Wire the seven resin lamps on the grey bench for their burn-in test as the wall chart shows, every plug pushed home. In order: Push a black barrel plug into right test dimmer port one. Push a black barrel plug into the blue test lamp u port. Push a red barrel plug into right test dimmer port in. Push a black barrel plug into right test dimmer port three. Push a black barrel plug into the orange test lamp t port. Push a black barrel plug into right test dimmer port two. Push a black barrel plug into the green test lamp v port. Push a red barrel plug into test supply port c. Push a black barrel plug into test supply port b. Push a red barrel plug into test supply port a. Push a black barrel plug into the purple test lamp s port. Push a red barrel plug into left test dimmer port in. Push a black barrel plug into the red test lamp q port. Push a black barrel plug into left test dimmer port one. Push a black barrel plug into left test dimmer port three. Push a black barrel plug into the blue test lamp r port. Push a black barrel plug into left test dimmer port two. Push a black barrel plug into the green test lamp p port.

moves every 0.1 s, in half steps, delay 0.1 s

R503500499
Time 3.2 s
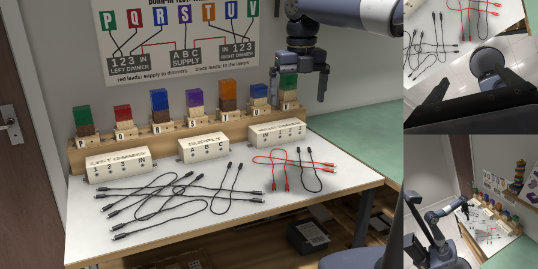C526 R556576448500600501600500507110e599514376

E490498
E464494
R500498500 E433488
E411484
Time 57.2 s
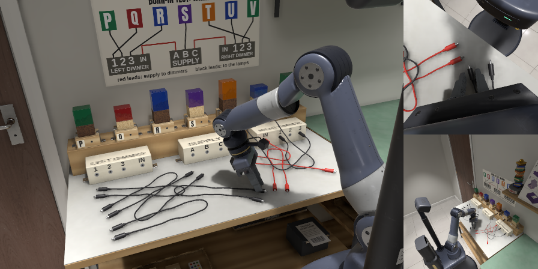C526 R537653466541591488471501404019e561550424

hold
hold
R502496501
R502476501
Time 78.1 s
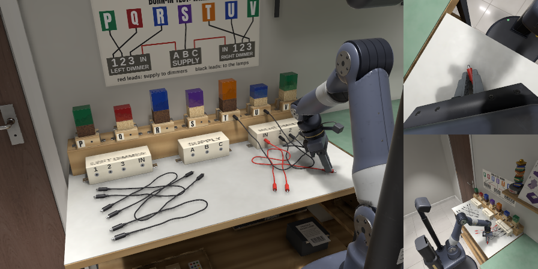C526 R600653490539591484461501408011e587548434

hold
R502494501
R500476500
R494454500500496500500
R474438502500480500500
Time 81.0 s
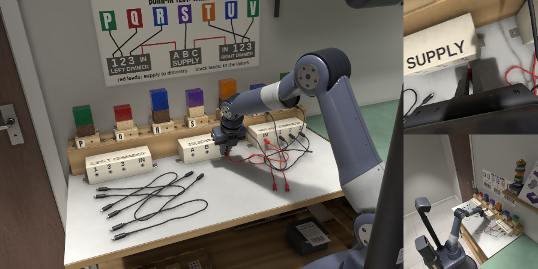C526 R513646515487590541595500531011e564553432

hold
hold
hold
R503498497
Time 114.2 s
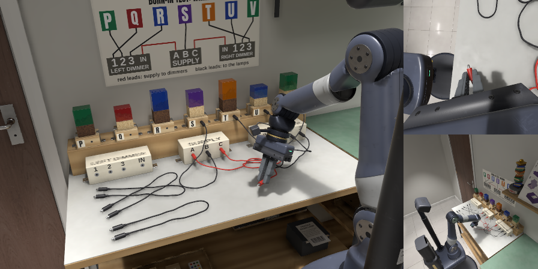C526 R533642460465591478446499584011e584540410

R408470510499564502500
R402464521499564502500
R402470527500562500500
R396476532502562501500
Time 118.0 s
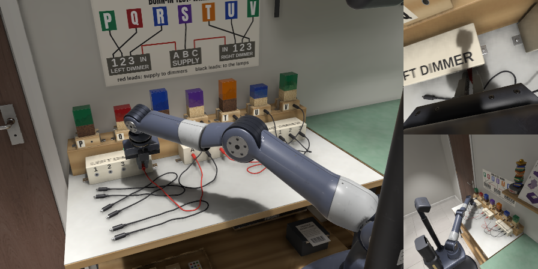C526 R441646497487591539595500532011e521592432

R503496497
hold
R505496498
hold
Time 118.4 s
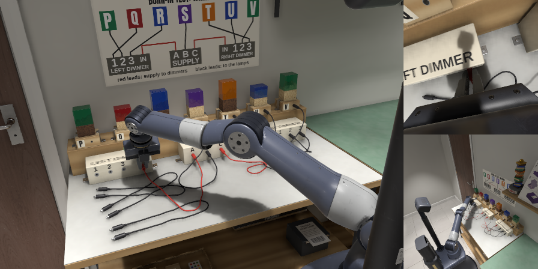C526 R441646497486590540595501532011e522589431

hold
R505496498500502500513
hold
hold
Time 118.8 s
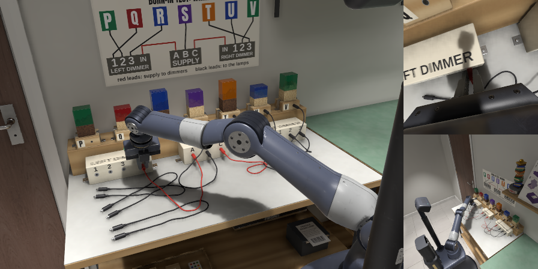C526 R441646497486590540595501531022e523588431

hold
R501494498
R505476491
R513454486500496500500
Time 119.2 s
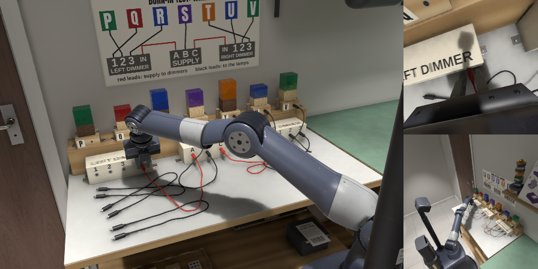C526 R441644496486590540595501531024e523587431

R535440485502484501500
R560438487500470500500
R582440488500458500500
R594452490500450500500
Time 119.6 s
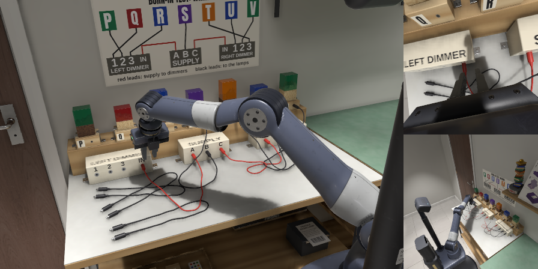C526 R452632494478590537587500550024e536568427

R603468491500444500500
R606482492500442500500
R608492493501440498500
R609496491499438497500
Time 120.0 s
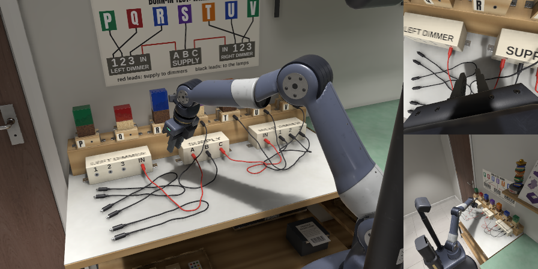C526 R475627492464590526558500582024e557552423

R606496492499438497500
R602494493500442500500
R589492495500448500500
R571492497501458498500
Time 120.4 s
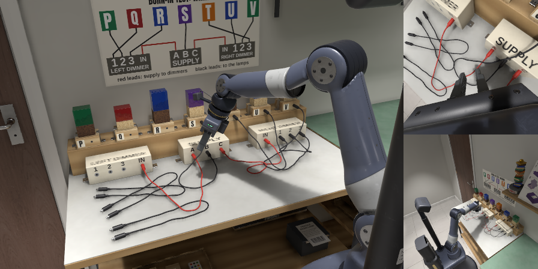C526 R496626491457590509519499598024e570546422

R549494498501470498500
R531496496500482500500
R516498497
hold
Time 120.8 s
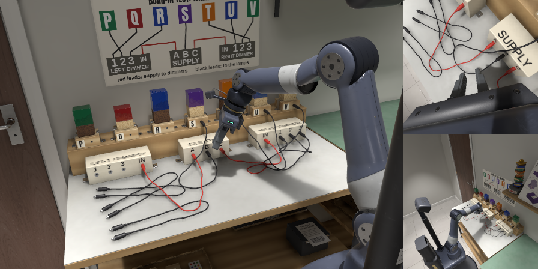C526 R504625490457590502503499600024e573545422

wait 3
R502500501
hold
R502500501
hold
hold
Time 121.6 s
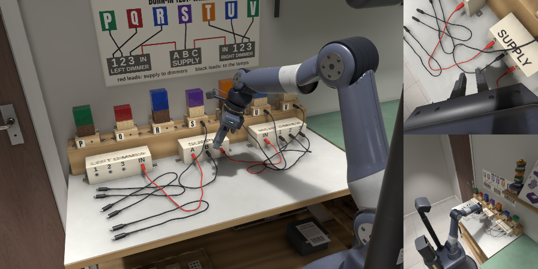C526 R504626491457590502503499600024e573545422

hold
B500505500
B499515500
B499526500
B499536500
B499544500
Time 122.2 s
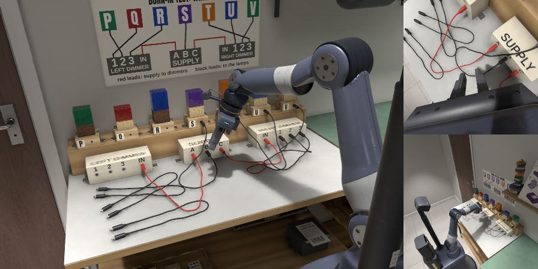C526 R497626488457590502503499600024e563545419

B498552500
B498558499
B498562499
B498567499
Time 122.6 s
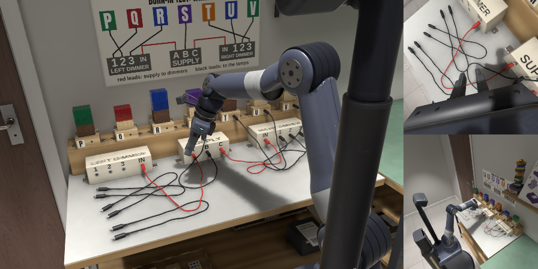C526 R475626479457590502504499600024e540545410

B498567500
B498567500
B498565499
R503498499500498500500 B498561499
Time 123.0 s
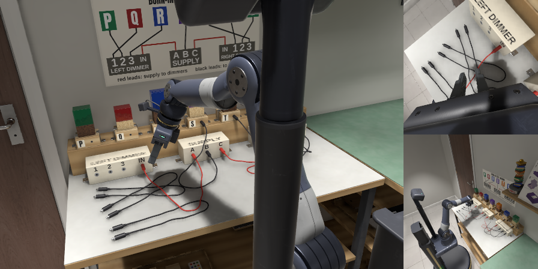C526 R448626469457590503504499600024e513545400

B499557500
B499549500
R504498501 B499543499
B499533499
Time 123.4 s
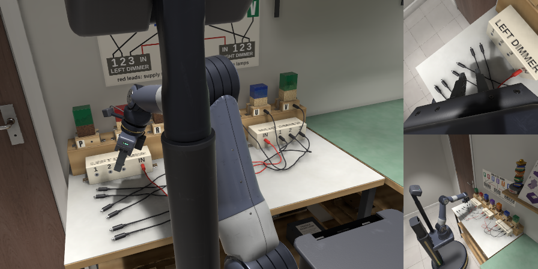C526 R426626461457590502503499600024e493545392

B499522500
B499512500
hold
hold
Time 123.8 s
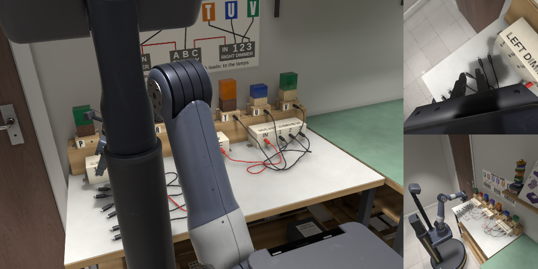C526 R418626458457590502503499600024e487545390

hold
hold
R497504514
R492512531
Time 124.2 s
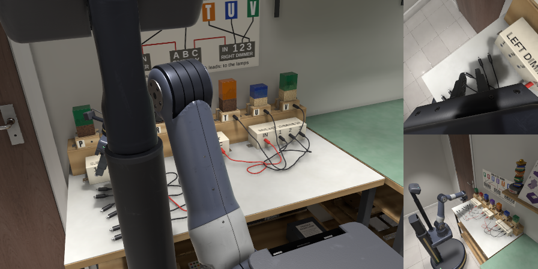C526 R418626458457590502503499600024e486546391

R486518546
R484522554
R483522557
R485520552500500500500
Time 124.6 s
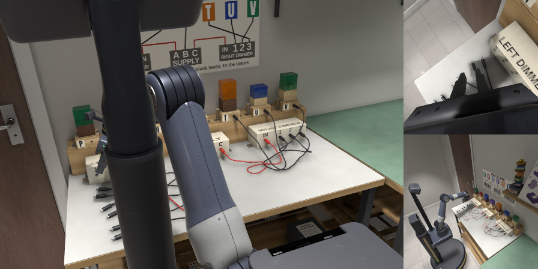C526 R415630469457590502503499600024e481552400

R489516539
R492510525
R496502511
hold
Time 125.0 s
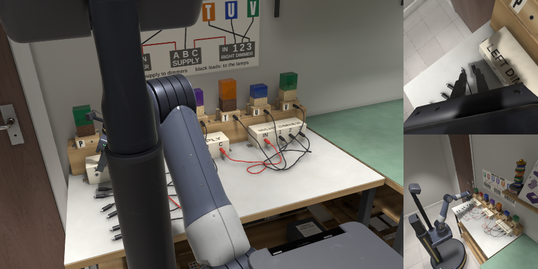C526 R412633476457590502503500600024e479557406

hold
R503498499
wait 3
R503496499
hold
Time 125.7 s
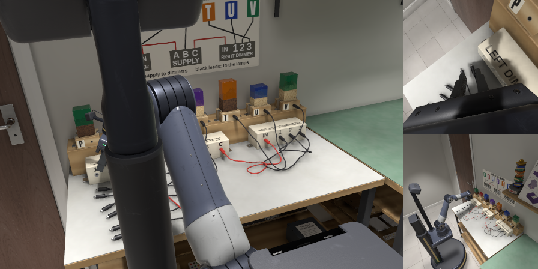C526 R412633477457590502503499600024e479557406

hold
hold
R498516499501498498500
R496534499501496498500
R494554500500496500500
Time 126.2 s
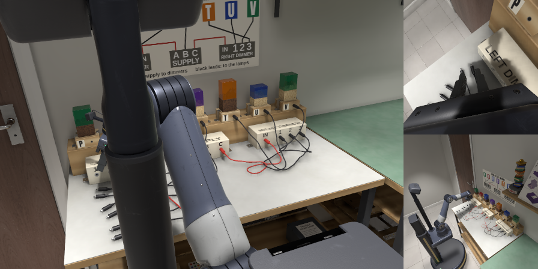C526 R412635477458591502502499600024e478558407

R491560501500496500500
R494560500
R496552499500498500500
R501538498
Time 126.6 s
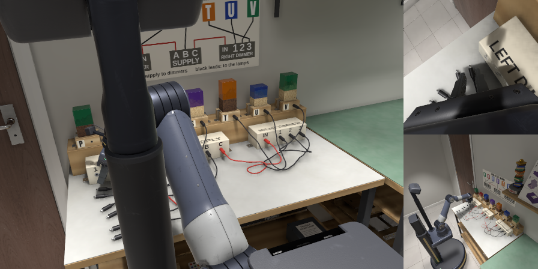C526 R410648477458591500500499600024e475562411

R501524498502500501476
R503512499
hold
hold
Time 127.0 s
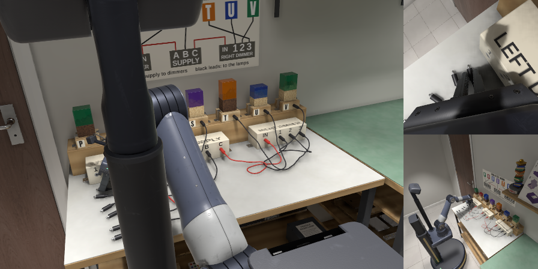C526 R410653477458591501499499600012e474563412

R502496501
R502476501
R504452501500504500500
R514430509500516500500
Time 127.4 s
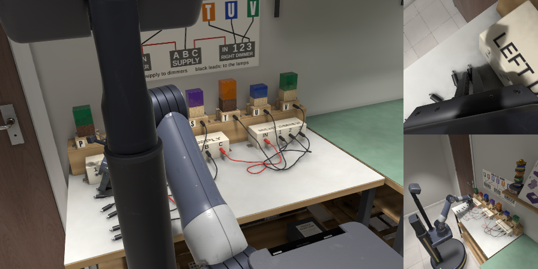C526 R410650477458591501500499600011e475562411

R523420520500530500500
R534420531499546502500
R543430540500558500500
R546454545500562500500
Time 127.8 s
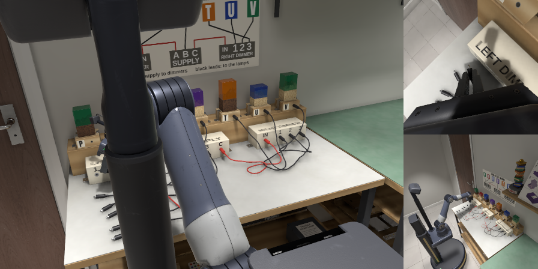C526 R416634483459591512527499596011e480556405

R545474547500564500500
R545486547502568501500
R545488547502568501500
R545482547500566500500
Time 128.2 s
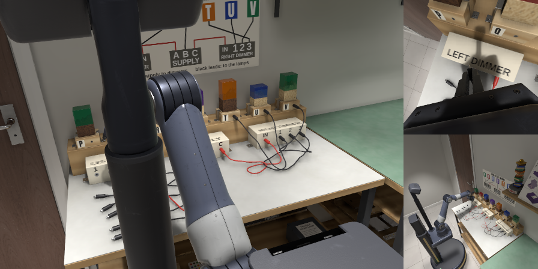C526 R425629493469590530569500572011e482554404

R540476550500562500500
R528478556502552501500
R514484558501536498500
R503494547500520500500
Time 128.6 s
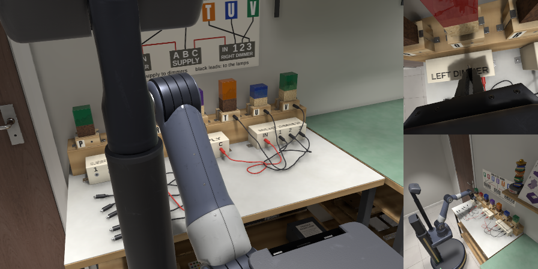C526 R432624505484590540593500538011e480558409

R495500534
R497500516
hold
hold
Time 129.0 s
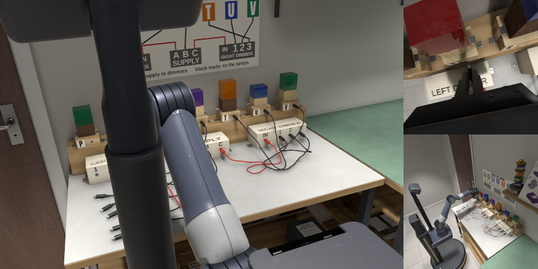C526 R432624511486590541595500532011e479562413

R501498498
hold
hold
R501498498
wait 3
R499498510500502500500
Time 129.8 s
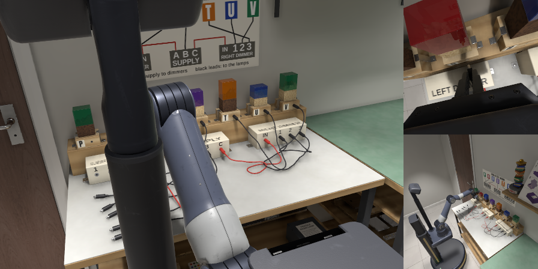C526 R431624511486590541595500532011e478562413

R497498520
R497500522
R495498520
R495498521
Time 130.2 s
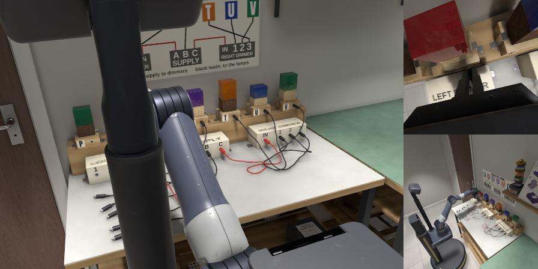C526 R430625515487591540595500532011e477567417

R494498523
R495498521
R498498512
R500498506
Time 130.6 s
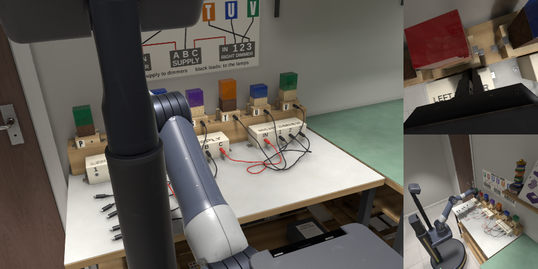C526 R430624516487591539595500532011e476569419

R503498499
R503498497
hold
hold
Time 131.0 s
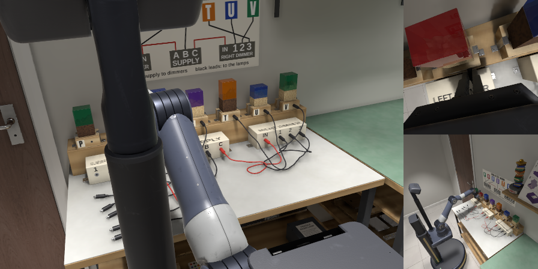C526 R430625516486590541595500532011e477567417

R503498499500500500513
hold
hold
hold
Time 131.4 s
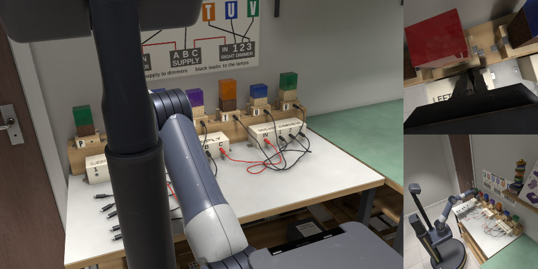C526 R430625516486590541595500532024e477567418

R503494497
R504480489
R506468477500496500500
R500470458500482500500
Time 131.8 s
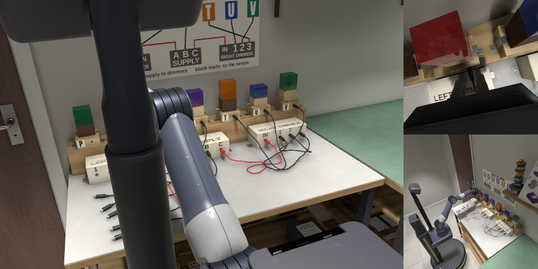C526 R430621514486590541594500533024e478565415

R490482442500464500500
R481492430500448500500
R476500420500438500500
R473502417500432500500
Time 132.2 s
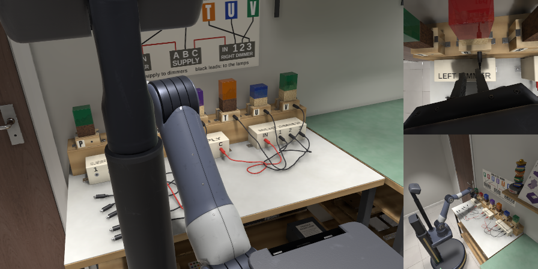C526 R427619499473590533577499564024e482556406

R471502418500432500500
R469506418498430499500
R470514420498432499500
R471528423500436500500
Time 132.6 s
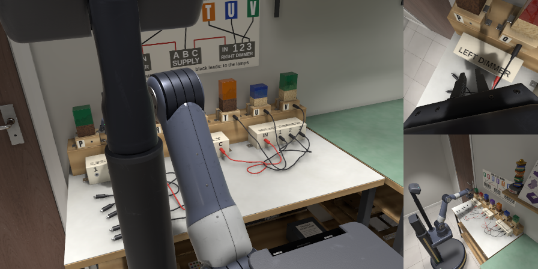C526 R420621482461591516535499594024e483552401

R473540432500442500500
R479542444500452500500
R485542457498464499500
R489530471497476501500
